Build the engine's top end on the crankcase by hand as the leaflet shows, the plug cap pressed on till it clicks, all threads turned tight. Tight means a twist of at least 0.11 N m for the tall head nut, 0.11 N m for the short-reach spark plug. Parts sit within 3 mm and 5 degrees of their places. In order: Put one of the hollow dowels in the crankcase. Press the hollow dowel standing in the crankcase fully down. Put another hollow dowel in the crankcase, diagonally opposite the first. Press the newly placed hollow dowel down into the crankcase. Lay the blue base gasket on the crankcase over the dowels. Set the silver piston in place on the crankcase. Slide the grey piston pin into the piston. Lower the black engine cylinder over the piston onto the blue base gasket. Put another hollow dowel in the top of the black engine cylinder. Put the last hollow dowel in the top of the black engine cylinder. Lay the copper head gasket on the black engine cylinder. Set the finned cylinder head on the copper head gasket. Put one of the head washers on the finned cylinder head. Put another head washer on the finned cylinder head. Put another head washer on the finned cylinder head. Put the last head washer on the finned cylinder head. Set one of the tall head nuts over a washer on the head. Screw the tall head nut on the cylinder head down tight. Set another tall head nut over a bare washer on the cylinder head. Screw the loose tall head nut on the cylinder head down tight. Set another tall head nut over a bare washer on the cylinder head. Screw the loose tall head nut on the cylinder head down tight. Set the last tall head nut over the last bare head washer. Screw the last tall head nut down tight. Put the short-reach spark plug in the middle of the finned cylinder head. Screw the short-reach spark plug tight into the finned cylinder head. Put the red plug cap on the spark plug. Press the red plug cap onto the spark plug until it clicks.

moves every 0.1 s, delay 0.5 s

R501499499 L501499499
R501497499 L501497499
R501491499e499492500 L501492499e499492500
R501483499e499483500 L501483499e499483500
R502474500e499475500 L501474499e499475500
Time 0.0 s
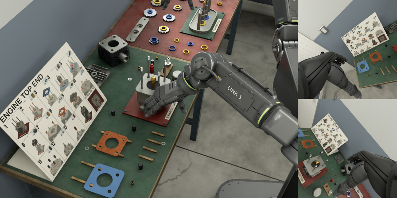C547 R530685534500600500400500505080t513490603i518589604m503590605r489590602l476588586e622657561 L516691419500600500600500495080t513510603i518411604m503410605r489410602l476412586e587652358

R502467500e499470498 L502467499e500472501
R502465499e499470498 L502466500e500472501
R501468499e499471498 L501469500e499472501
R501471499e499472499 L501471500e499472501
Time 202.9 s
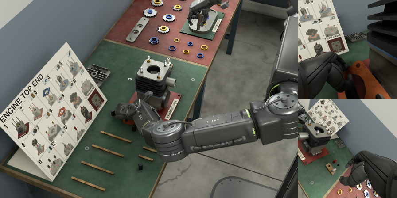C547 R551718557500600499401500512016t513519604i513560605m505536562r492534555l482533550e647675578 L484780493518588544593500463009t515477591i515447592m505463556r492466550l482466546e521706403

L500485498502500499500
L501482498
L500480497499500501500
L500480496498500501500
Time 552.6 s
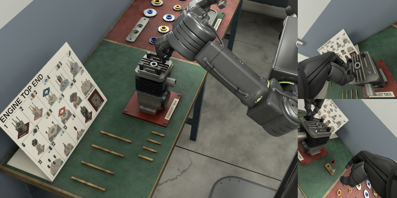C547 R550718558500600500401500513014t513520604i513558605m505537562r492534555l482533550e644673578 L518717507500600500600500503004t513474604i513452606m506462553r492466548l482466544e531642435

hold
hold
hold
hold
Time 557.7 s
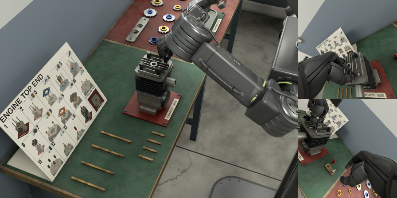C547 R549718557500600500401500513014t513520604i513558605m505537562r492534555l482533550e644673578 L519722512501600499600499506004t513473604i513451606m506462553r492465547l482465543e531650443

L501502501500500501500
L500503500
L500504499
L500504498
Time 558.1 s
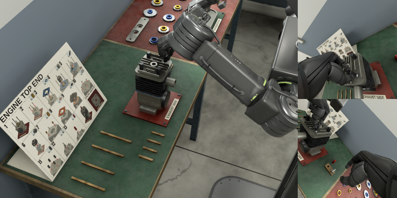C547 R549718557500600500401500513014t513520604i513558605m505537562r492534555l482533550e644673578 L519723513498600499600502507004t513473604i513451606m506462553r492465547l482465543e532650445

L500504498
L500499498
hold
hold
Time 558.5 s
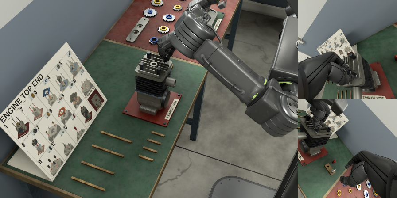C547 R549718557500600500401500513014t513520604i513558605m505537562r492534555l482533550e644673578 L519724514497600498600503507004t513473604i513451606m506462553r492465547l482465543e533650447

hold
hold
hold
Lt500494498i501506498m500500501r500500501l500500501
Lt500504500i500496500m500500502
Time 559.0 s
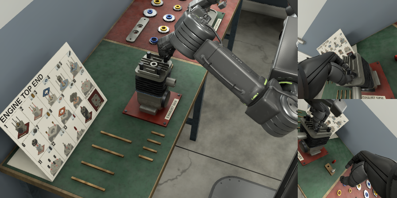C547 R549718557500600500401500513014t513520604i513558605m505537562r492534555l482533550e644673578 L519724514497600499600503507004t513474605i513452606m506462553r492465547l482465543e533651447

Lt500504500i500495500r500501502l500501502
Lm500500502r500501502
Lt501502500i499498500m500500502
Lr500500502l501500501
L501499499t501499500i500501500m500500502
Lt501495499i501505499
Lt501489498i502511498r500500501l500500501
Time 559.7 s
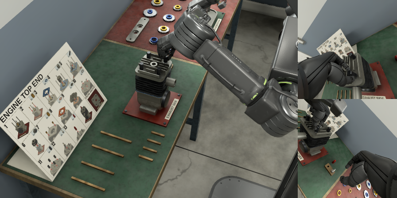C547 R549718557500600500401500513014t513520604i513558605m505537562r492534555l482533550e644673578 L519724514497600498600503507009t513477605i513449606m506462554r492466549l481465544e533651447

Lt500485497i502514497
Lt497487497i502513497
Li502512496
Lt498487496i502513495m500500501
Lt498486496
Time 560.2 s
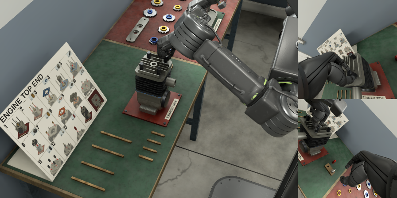C547 R549718557500600499401500513014t513520604i513558605m505537562r492534555l482533550e644673578 L519724514497600498600503507007t514476604i513450605m506462557r492466551l482465545e533651447

hold
Lt499485497i503513496r500500501
hold
Lt500484497l500500501
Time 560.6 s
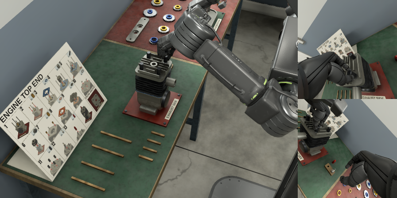C547 R549718557500600499401500513014t513520604i513558605m505537562r492534555l482533550e644673578 L519724514497600499600503507004t512474605i514453606m506462557r492466552l482465546e533651447

Li499514495
Lt496497499i503502499
Lt494500499i505500499
Lt494501499i504498499
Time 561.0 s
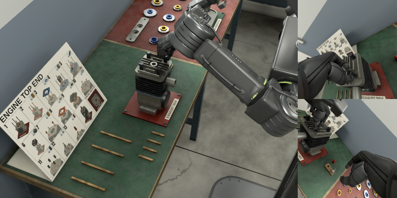C547 R549718557500600499401500513014t513520604i513558605m505537562r492534555l482533550e644673578 L519724514497600499600503507003t510474605i517453606m506462558r492466552l482465546e533651447

Lt499503500i501496500
Lt505505500i496494500
Lt510506500i491495500
Lt511504500i490496500
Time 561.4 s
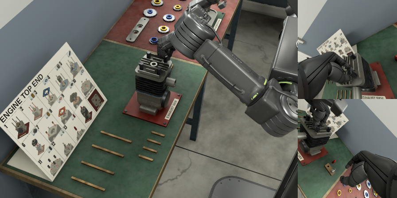C547 R549718557500600499401500513014t513520604i513558605m505537562r492534555l482533550e644673578 L519724514497600498600503507001t505472605i521454606m506462558r492466553l482465547e533651447

Lt507499500i494501500
Lt503492499i498508499
Lt501486497i501514497
Lt498486496i502514496
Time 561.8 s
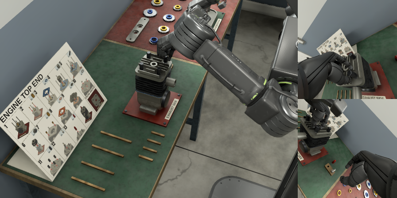C547 R549718557500600500401500513014t513520604i513558605m505537562r492534555l482533550e644673578 L519724514497600498600503507007t505475605i521450606m506462558r492466553l482465547e533651447

hold
Lt498487497i502513496
Lt499486496i503513495
hold
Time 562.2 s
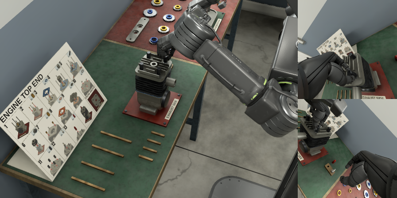C547 R549718557500600500401500513014t513520604i513558605m505537562r492534555l482533550e644673578 L519724514497600499600503507006t514476605i513451606m506462558r492466553l482465547e533651447

Lt500485496i503513495
Lt501484497
hold
Li499513496
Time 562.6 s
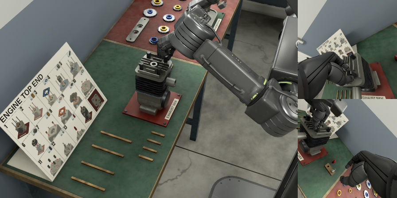C547 R549718557500600499401500513014t513520604i513558605m505537562r492534555l482533550e644673578 L519724514497600499600503507005t512475605i513453606m506462558r492466553l482465547e533651447

Lt497497500i503502500
Lt495499500i504501500
Lt494501499i505499499
Lt497502499i502498499
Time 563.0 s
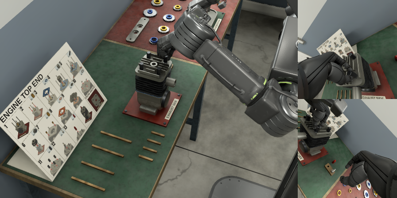C547 R549718557500600500401500513014t513520604i513558605m505537562r492534555l482533550e644673578 L519724514497600499600503507002t508473605i518454606m506462558r492466553l482465547e533651447

Lt503504500i498495500
Lt509506500i493494500
Lt512505500i490495500
Lt509501500i493499500
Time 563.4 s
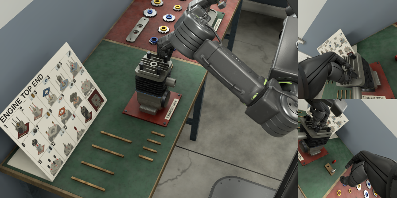C547 R549718557500600500401500513014t513520604i513558605m505537562r492534555l482533550e644673578 L519724514497600499600503507001t503472605i522454606m506462558r492466553l482465547e533651447

Lt505495499i497505499
Lt501488498i500512498
Lt501485497i502515497
Lt498486496i502513496
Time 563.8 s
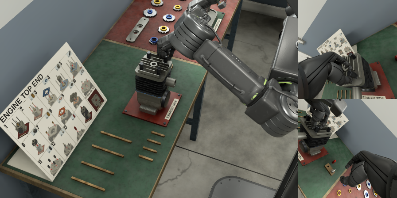C547 R549718557500600499401500513014t513520604i513558605m505537562r492534555l482533550e644673578 L519724514497600498600503507008t508477605i519449606m506462558r492466553l482465547e533651447

Li502513495
Lt498486496i502513495
Lt499485496
Li503513495
